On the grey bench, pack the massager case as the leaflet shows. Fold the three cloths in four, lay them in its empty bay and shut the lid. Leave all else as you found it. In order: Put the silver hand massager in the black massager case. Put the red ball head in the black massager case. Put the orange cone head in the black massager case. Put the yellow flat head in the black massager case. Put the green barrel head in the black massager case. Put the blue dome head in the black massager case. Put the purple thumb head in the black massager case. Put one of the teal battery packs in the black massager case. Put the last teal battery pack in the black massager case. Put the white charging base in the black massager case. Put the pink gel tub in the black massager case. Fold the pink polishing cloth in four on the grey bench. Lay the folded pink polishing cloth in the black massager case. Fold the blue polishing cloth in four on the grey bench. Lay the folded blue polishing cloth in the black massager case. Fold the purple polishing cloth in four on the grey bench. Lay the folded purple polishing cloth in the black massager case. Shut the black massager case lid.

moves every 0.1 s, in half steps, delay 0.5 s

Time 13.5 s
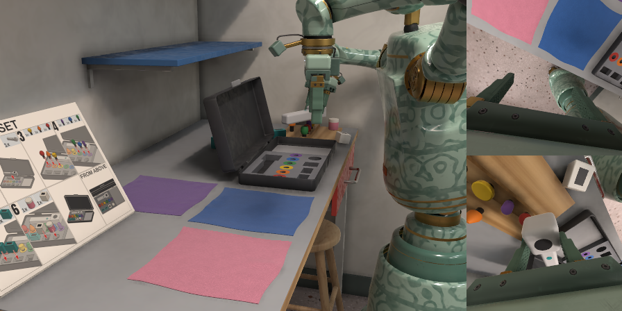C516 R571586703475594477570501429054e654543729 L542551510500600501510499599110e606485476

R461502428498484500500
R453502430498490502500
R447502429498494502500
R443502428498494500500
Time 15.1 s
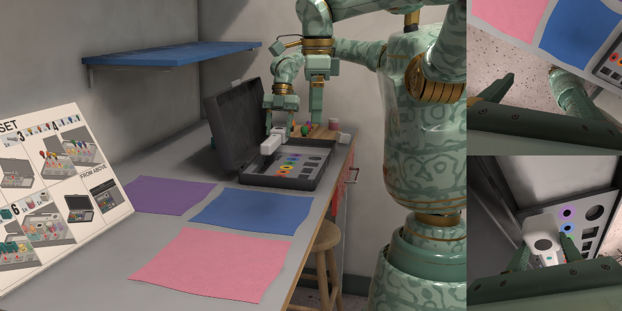C516 R532594638489594468595500469054e575528713 L542551510500600501510499599110e606485476

hold
hold
R498502498
R495508497
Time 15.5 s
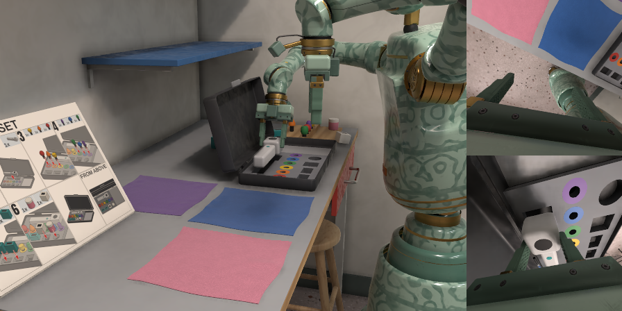C516 R529598630489594468595500469054e571530709 L542551510500600501510499599110e606485476

R498510498
R500508500
R500508500
R500510500
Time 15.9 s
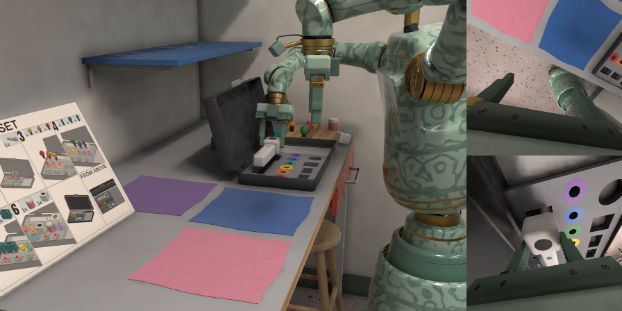C516 R529598630489594468595500469054e570530709 L542551510500600501510499599110e606485476

R502510500
R502510500
R502510500
R500510500
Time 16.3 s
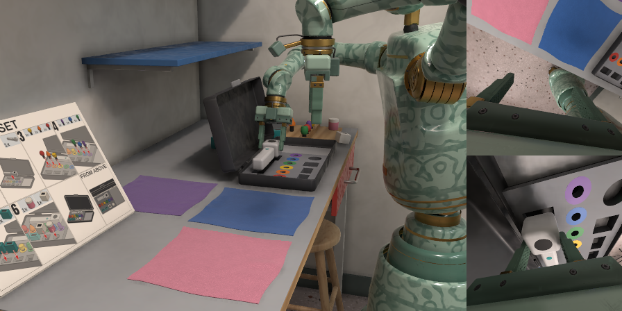C516 R528601630489594468595500469054e570532708 L542551510500600501510499599110e606485476

R500510500
R502510500
R502508502e500498500
R502506502
